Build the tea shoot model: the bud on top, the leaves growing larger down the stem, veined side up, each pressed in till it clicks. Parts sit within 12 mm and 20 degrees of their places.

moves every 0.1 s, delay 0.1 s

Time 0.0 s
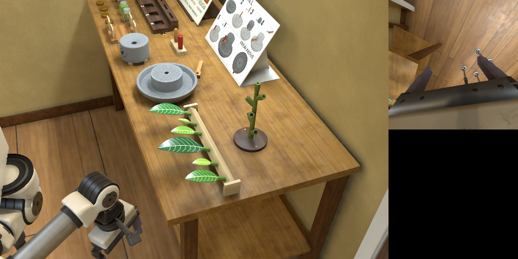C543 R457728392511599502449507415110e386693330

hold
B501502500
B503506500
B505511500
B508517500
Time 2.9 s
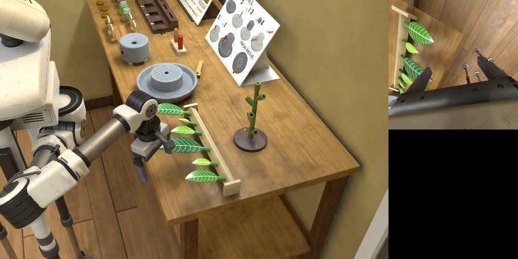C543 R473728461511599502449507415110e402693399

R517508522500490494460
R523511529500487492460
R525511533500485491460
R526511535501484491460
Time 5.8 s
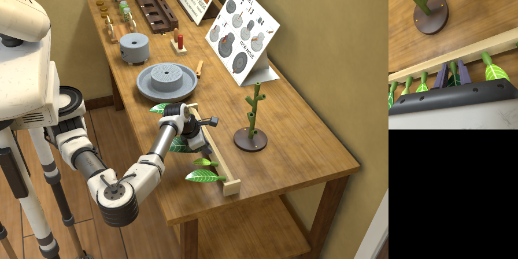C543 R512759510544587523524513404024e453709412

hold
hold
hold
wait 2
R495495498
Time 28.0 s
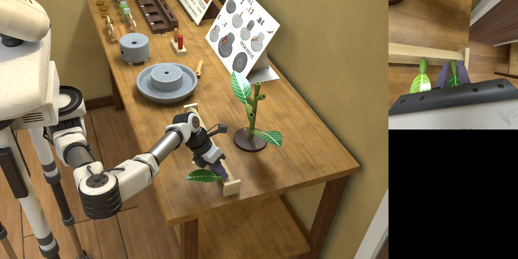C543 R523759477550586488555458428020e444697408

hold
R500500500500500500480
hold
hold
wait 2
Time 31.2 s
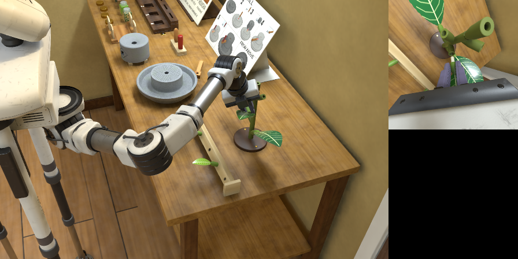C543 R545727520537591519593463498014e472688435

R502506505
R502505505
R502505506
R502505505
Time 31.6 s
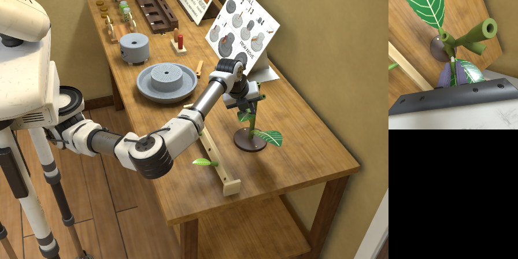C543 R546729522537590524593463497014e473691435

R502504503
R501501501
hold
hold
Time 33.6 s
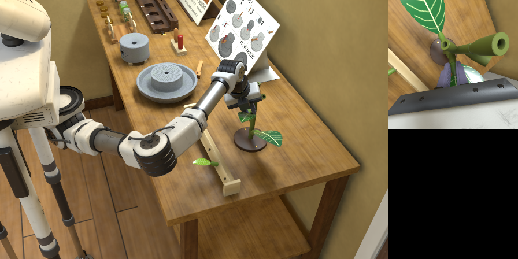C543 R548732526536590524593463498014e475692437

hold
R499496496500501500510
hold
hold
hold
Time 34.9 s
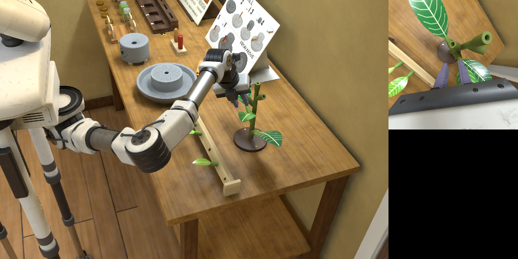C543 R538722527539589523591466478024e470685434

R470505503507518503500
R471508502507518503500
R472511502507518503500
R474514501508518503500e494501493
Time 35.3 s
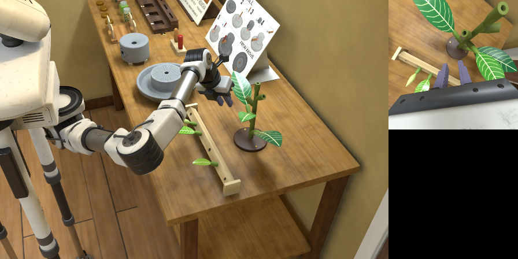C543 R523724528542588521581474448024e465682430

R475517501508518503500e501515493
R478520500507518503500e504518495
R480522500507518503500e502511497
R482524500507518503500
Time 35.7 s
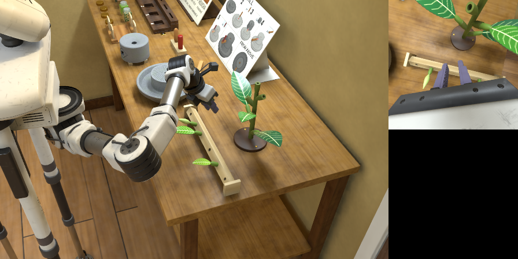C543 R513732528544587520565484425024e466688428

R483525500507518503500
R485527500507518503500
R488527500507517503500
R491527501506514503500
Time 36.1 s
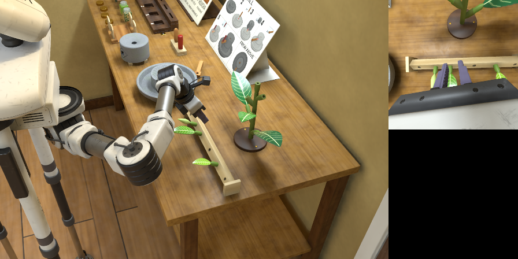C543 R507743528546587517543495410024e467691428

R494521501504509502500
R497511501
R499502500
hold
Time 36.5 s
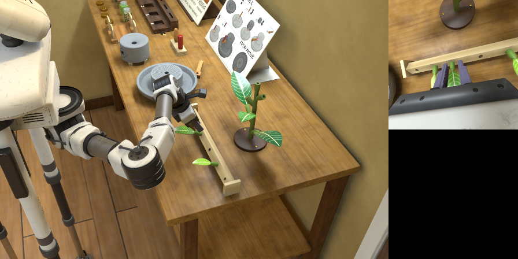C543 R505750528546587516533500405024e468693428

hold
R500508503499500500500
R500515506
R500517505
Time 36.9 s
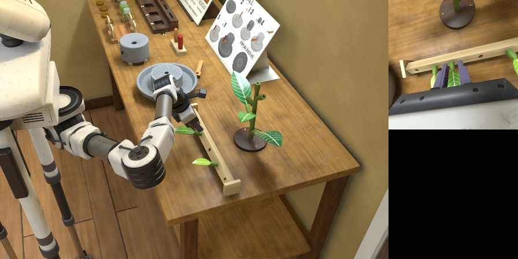C543 R505752529546587515533499406024e470694430

R500515502
R501512501500499500500
R501510501
R501506500
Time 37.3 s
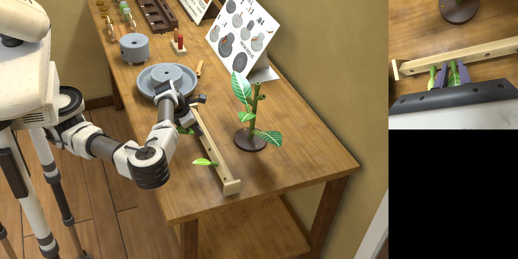C543 R505758530546587515533499406024e471697431

R500502500
hold
R500500500500500500476
hold
hold
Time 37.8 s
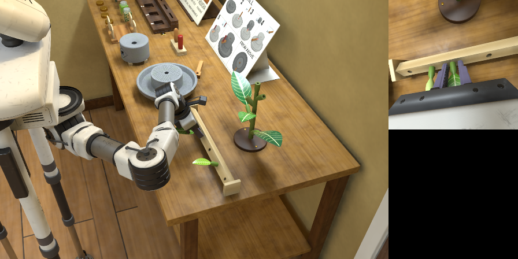C543 R505760530546587515533499406024e471697431

hold
hold
hold
R494495498
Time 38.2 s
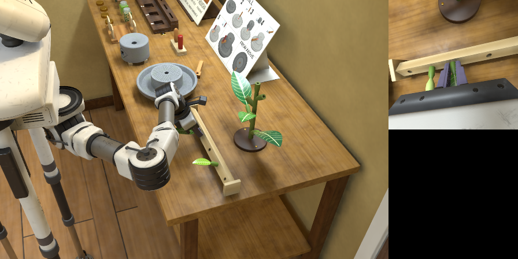C543 R505760530546587515533499406013e471697431

R489490496500501500500
R490485496500504500500
R497480499499507501500
R509472503500512502500
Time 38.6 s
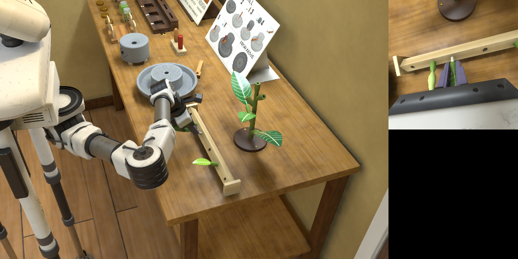C543 R502753529546588513528499404013e470694431

R518467507500516503500
R523466510500519503500
R524466512500519503500
R527469512500519503500
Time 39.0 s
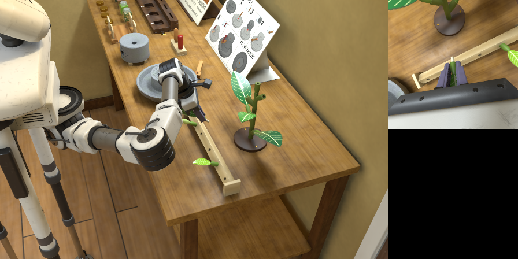C543 R510739533544590502503501400013e475685441

R530471511500519502500e517499531
R532474510500519502500e517503531
R534476510500519503500
R534474509500519502500
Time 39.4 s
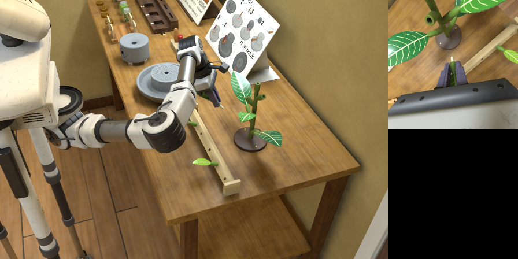C543 R522729537539591492478501402013e480684451

R533475508500518502500
R532480506500515502500
R529485505500511501500
R518492503500506500500
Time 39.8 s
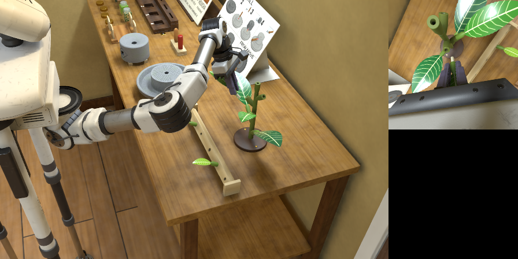C543 R537718540532593482453499412013e484679467

R506497501
hold
hold
R502502499501500499500
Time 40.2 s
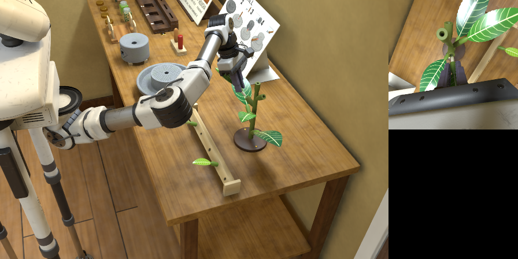C543 R538717540532593482452500412013e484679468

R504504499502501499500
R505505498
R505505498
R504505497
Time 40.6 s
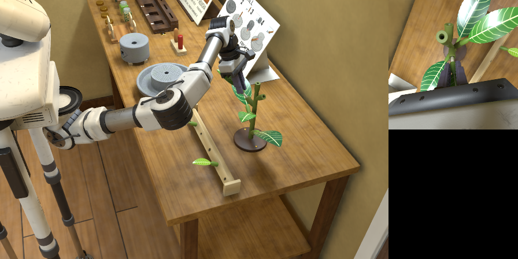C543 R540719540533593483451502413013e484680468

R504504498
R503503499
hold
hold
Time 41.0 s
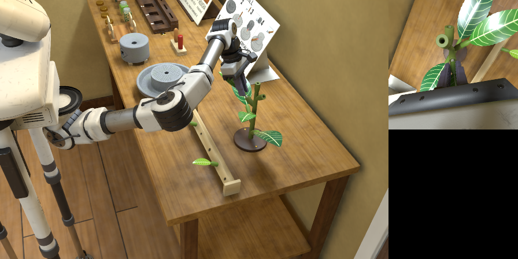C543 R541720539533593483451501413013e484681467

hold
hold
R499500500
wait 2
R504505498500500500500
R508509496
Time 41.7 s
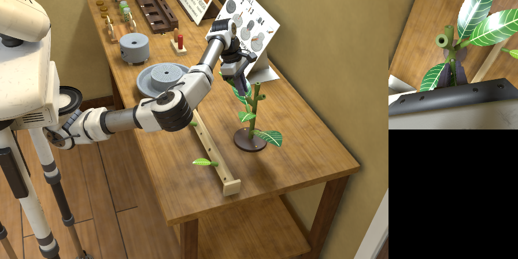C543 R541720539533593483451502413013e485681467

R509511495
R509510495
R510512495
hold
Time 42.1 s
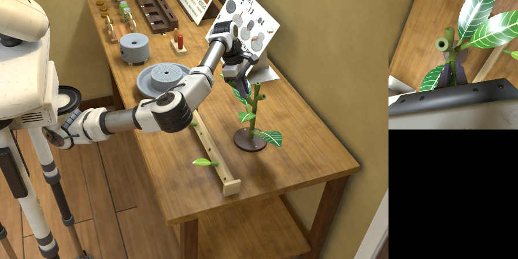C543 R543722538533593484452502413013e485682467

R505507498
R500502501
R498499502
R497498502
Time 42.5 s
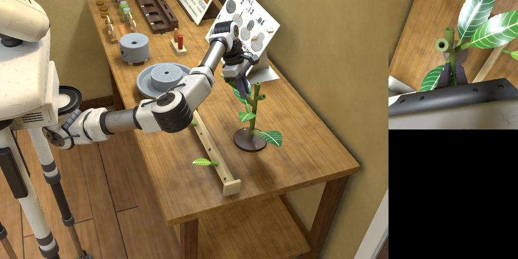C543 R543722538533593484451502413013e485682467

hold
hold
R497498501500500500511
hold
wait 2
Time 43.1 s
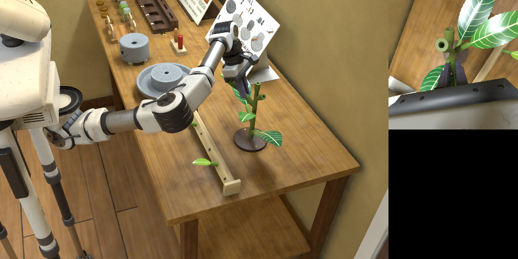C543 R543722538533593483451502413013e485682467

hold
hold
R499493501
R499482501
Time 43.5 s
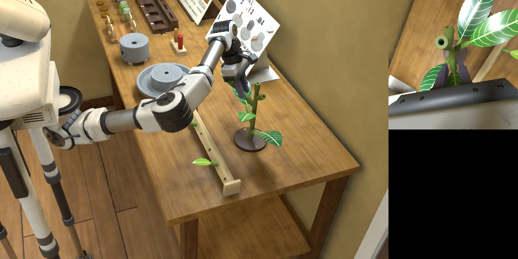C543 R542721539533593483451502413024e485681467

R496477495499497500500
R492479483497491500500
R488484471495486500500
R484491464494483501500e486499462
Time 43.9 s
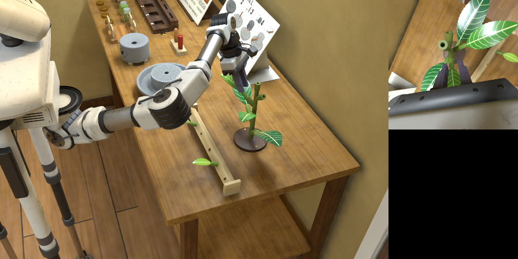C543 R539712534534592484459499409024e481677461

R480499462494481502500
R479506462494481502500
R478513465494481502500
R478520468494481502500
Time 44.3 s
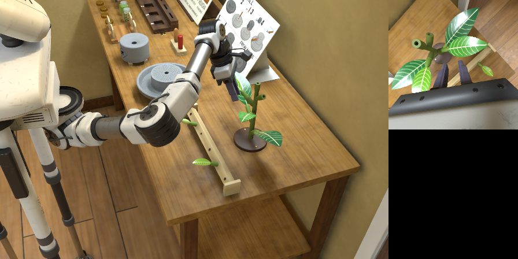C543 R531713518537592485486490402024e473679443

R480527472495481502500
R482532476495482502500
R484535479494482501500
R486537481494481501500
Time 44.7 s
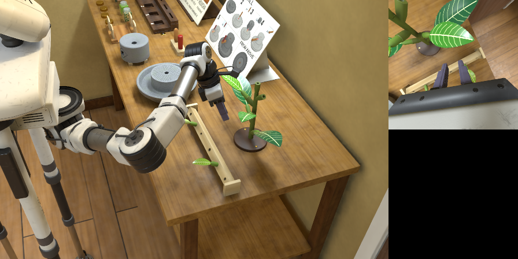C543 R524723508539591488510483402024e467685431

R488538482494481502500
R490540482494481502500
R493538483495483501500
R495535484496487501500
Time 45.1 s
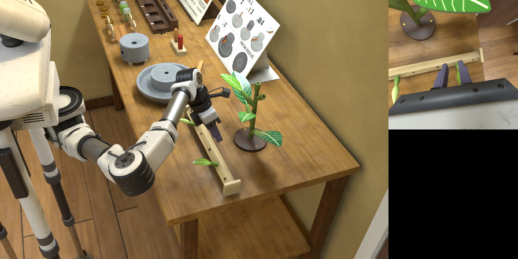C543 R518742499540591491540474412024e459696419

R497526488498492501500
R499513494499496500500
hold
hold
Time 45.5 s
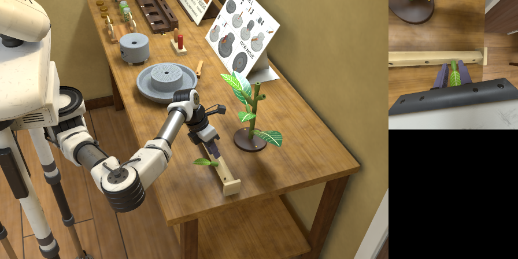C543 R517751495540591493549472418024e456699416

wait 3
R501499500
hold
R500500500
hold
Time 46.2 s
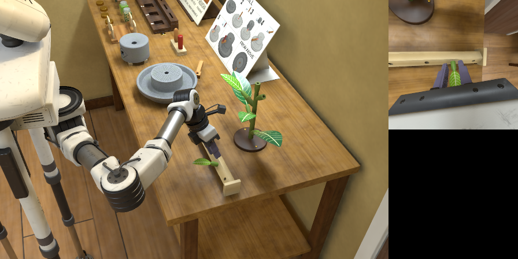C543 R517750495540591492549471418024e456699416

hold
R500508498
R499516497500501501500
R499518496
R500515496
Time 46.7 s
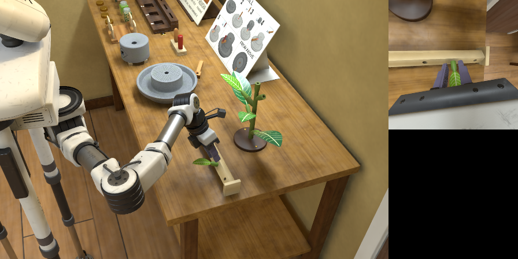C543 R517756494540592492549472417024e456702415

R501512496
R501510497
R500506498
hold
